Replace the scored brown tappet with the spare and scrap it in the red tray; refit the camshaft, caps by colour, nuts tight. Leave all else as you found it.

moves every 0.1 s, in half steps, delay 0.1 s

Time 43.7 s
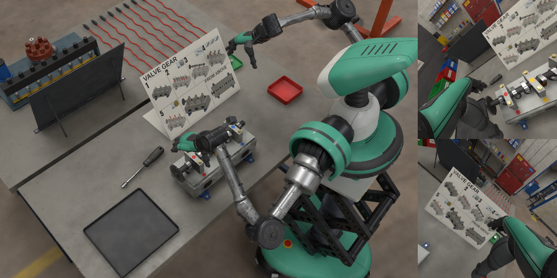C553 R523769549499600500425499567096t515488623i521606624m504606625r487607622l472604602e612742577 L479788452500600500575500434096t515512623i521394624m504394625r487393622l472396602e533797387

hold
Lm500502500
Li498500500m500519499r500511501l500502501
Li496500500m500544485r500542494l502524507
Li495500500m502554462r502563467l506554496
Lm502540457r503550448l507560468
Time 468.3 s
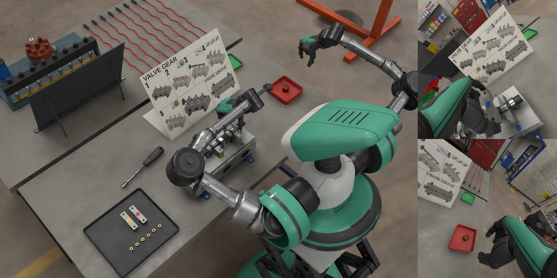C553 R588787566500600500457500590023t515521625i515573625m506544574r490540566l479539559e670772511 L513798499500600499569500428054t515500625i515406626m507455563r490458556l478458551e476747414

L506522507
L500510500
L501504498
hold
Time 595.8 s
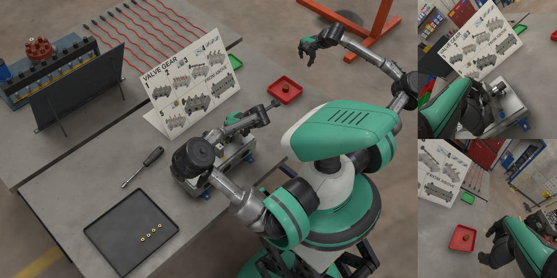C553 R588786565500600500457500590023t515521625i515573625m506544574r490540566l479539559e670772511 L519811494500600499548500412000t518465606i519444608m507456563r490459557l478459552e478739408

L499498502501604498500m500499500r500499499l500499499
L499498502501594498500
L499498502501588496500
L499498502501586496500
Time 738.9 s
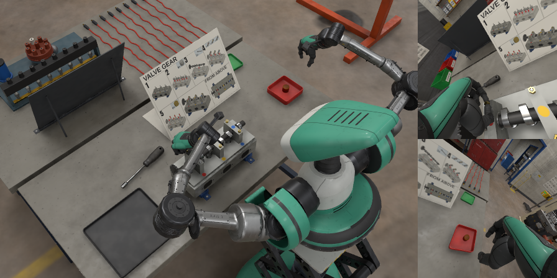C553 R587786565500600500457500590023t515521625i515573625m506544574r490540566l479539559e670772511 L471810471500600500572500431000t518465606i520445608m507455563r490457556l478459551e469753371

L501498503501600498500
L501498503501594498500e502528467
L501498503502594501500
L501498503502594501500e490532509
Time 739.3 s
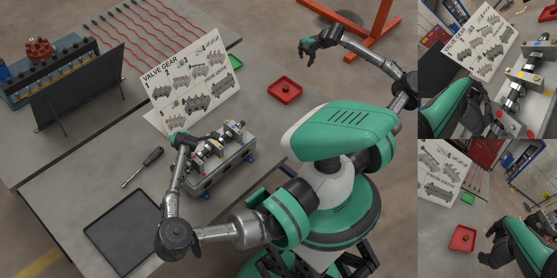C553 R587786565500600500457500590023t515521625i515573625m506544574r490540566l479539559e670772511 L471810472500600499509499400000t518465606i520445608m507455563r490457556l478459551e469760363

L501498503502598501500e483542528
L501500503501602498500
L504498501501606498500
L504498501500610500500
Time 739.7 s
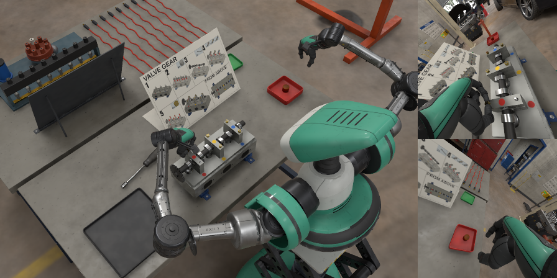C553 R588786565500600500457500590023t515521625i515573625m506544574r490540566l479539559e669773511 L471810472500600500439500421000t518465606i520445609m507455563r490457556l478459551e465766372

L504498501500614500500
L504498500500614500500e498494608
L504500500500614500500t500497499i500504498
L503500499499612502500t500501500i500500499
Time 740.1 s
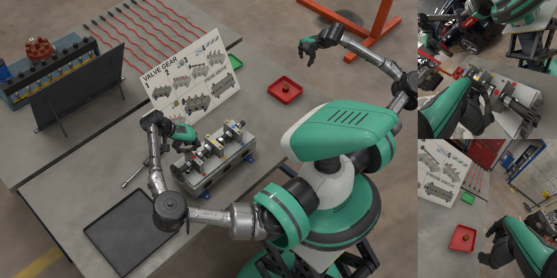C553 R587786565500600500457499590023t515521625i515573625m506544574r490540566l479539559e670771511 L472810472500600502400501492000t518465607i520444609m507455563r490457556l478459551e465766393

L503500499497580501500i500499500
L502498501495536502500t500502500i500498500
L499500497497476503500t500502501i500498500e496492482
L497500497497424503500t500504501i500496500
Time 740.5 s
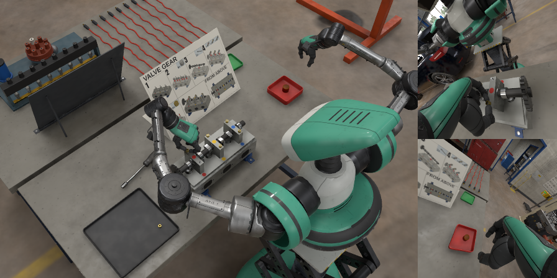C553 R588787566500600500457500590023t515521625i515573625m506544574r490540566l479539559e670772511 L472810473500600501402500519003t518467607i520442609m507455563r490457556l478459551e466766400

L495500496497394501500t499505499i499494499m500501505r500501502l500501502
L496496499500386500500t499502499m500502507r500502506l500502505e494498395
L497498497500386500500t499499499i498498499m500501507r500501505l500501504
L499498497500386500500t500498500m500500506
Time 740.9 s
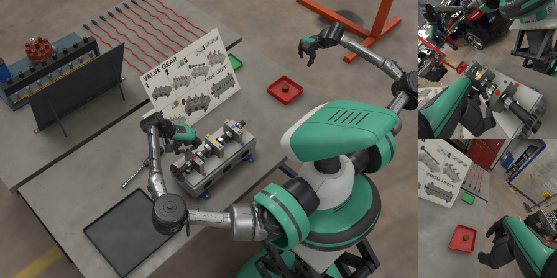C553 R587786565500600500457500590023t515521625i515573625m506544574r490540566l479539559e670772511 L471810472500600500418499443008t517471607i519437608m507457570r490459561l478460555e464766380

L499500497500388500500r500500502l500500502e512498411
L499500497502394501500
L500500496502398501500m500500501r500500502
L501500496500402500500r500500502l501500502
